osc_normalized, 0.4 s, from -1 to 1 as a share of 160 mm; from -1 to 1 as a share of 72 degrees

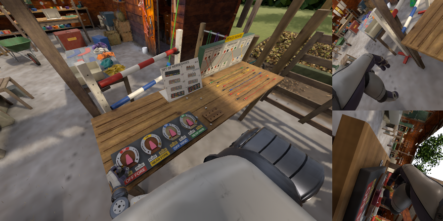R 398 55 908, 65 -64 -42, 70 71 -1, 3, tips 18 33 107, 18 59 108, 7 44 67, -10 42 60, -21 40 54. L 530 400 1196, 0 0 -100, -94 34 0, 67, tips 15 -6 124, 24 -87 126, 6 -88 125, -10 -41 66, -22 -39 60. Base. Camera 116 -44 1573, 55 -37 -75, -55 -83 0

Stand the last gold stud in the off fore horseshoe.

[0.001, 0.000, 0.006, -0.035, -0.026, 0.000, 0.98, 0.000, 0.000, 0.000, 0.000, 0.000, 0.000, 0.000, 0.000, 0.000, 0.000, 0.000, 0.000, 0.000, 0.000, 0.000, 0.000, 0.000, 0.000, 0.000, 0.000, 0.000, -0.39, 0.000, 0.000, 0.000, 0.000, 0.000, 0.000, 0.000, 0.000, 0.000, 0.000, 0.000, 0.000, 0.000, 0.000, 0.000, 0.000, 0.000, 0.000]
